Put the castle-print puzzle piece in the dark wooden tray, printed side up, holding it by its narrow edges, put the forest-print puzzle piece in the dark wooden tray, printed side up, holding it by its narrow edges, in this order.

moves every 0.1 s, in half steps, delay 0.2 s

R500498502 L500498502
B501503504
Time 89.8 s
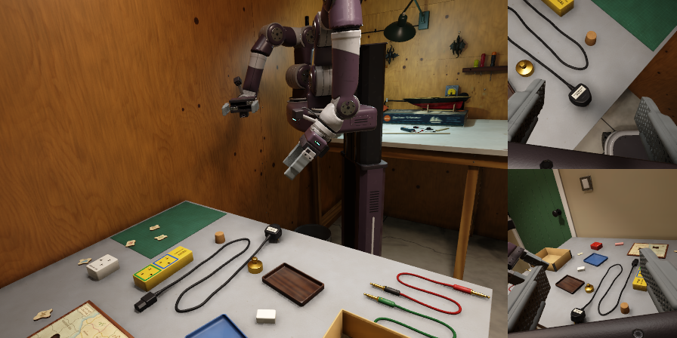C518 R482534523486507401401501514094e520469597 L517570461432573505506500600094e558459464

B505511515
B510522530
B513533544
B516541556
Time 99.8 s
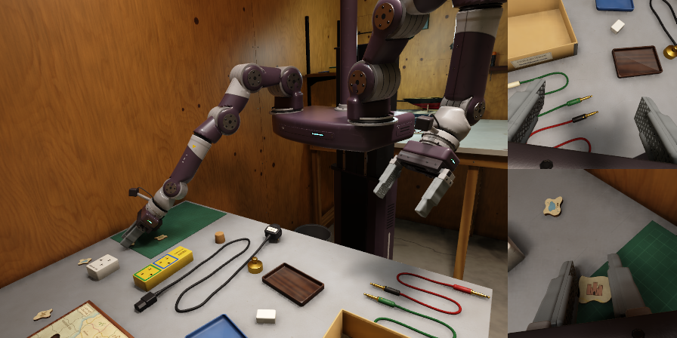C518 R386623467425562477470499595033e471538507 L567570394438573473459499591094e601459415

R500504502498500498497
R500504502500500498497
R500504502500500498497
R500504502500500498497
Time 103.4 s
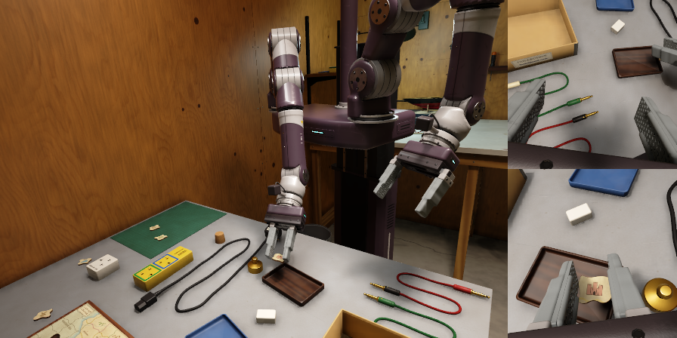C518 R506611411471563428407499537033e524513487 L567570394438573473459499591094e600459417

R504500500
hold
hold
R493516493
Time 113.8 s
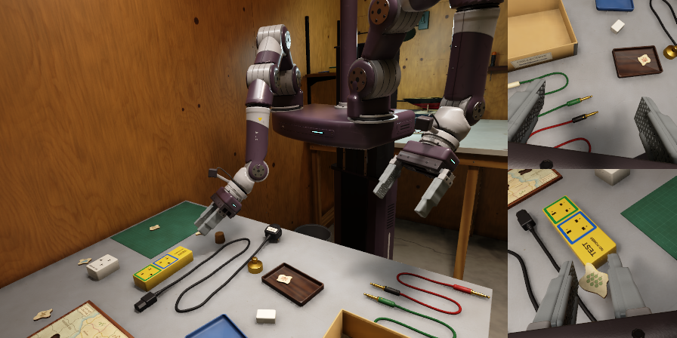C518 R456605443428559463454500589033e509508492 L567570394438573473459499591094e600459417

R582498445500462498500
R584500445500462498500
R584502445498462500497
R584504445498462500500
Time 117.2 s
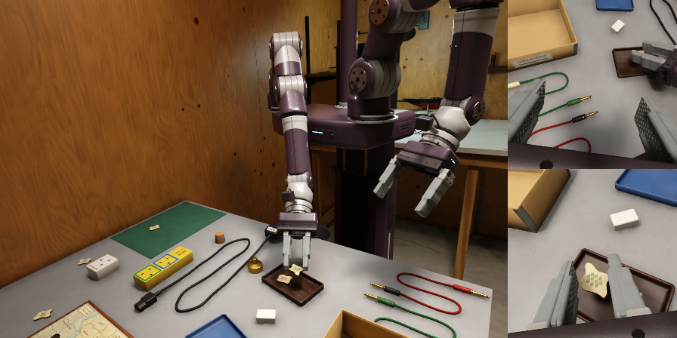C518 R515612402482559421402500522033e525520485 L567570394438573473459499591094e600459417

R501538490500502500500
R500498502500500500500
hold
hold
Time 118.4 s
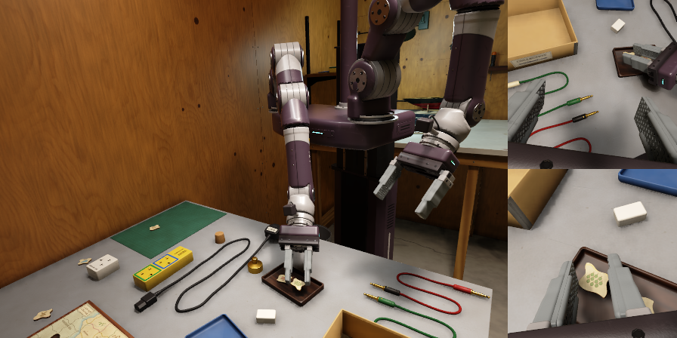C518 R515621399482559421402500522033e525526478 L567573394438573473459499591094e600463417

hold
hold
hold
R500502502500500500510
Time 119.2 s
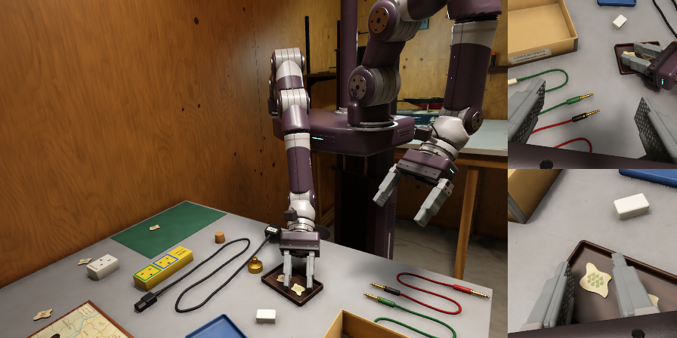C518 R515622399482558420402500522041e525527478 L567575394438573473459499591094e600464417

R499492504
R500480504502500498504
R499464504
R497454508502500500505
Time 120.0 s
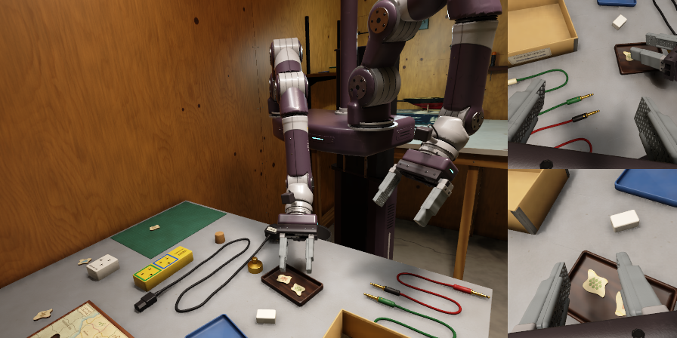C518 R514608403482561423403500522054e524511481 L567575394437573473459499591094e600464417

R490436531
R491450527502502500504
R493468523
R494482517500502500500
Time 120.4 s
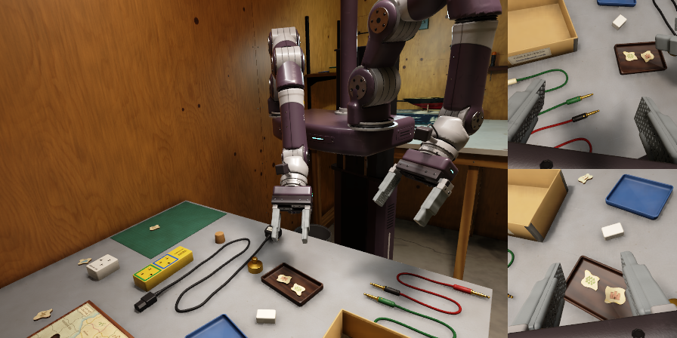C518 R512594409481563424403500524062e524496486 L567575394437573473459499591094e600464417

R495492509
hold
hold
R500498502
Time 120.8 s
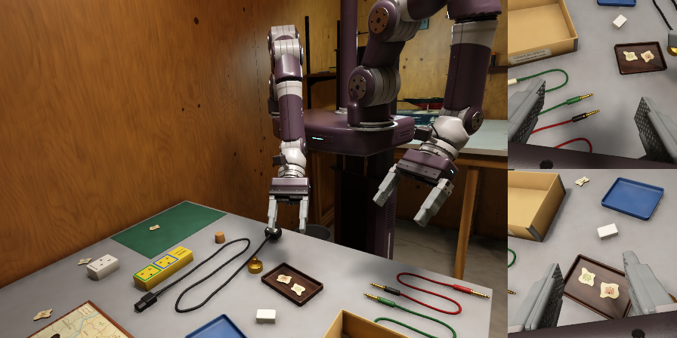C518 R511591411480563425403500525062e523493488 L567575394437573473459499591094e600464417

hold
hold
hold
hold
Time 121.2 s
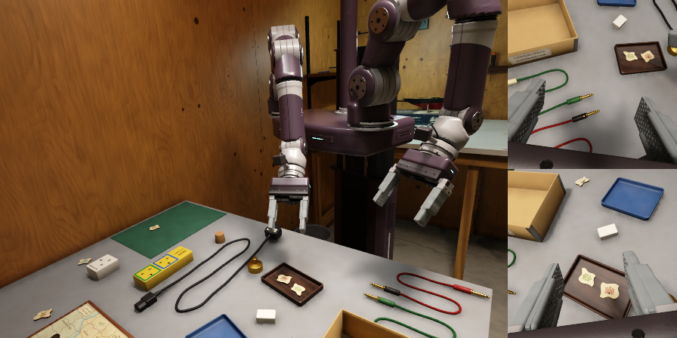C518 R511591411480563425403500525062e524493488 L567575394438573473459499591094e600464417

hold
hold
hold
hold
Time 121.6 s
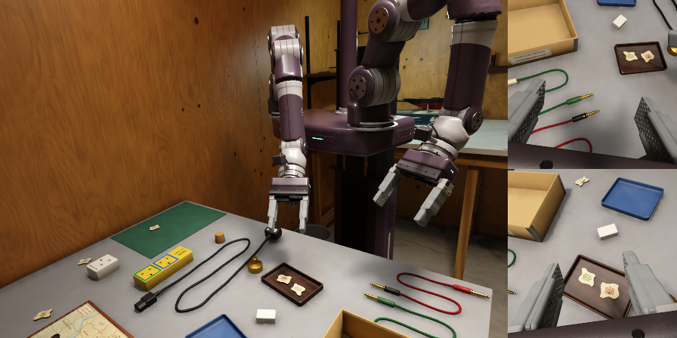C518 R511591411480563425403500525062e524493488 L567575394438573473459499591094e600464417

done
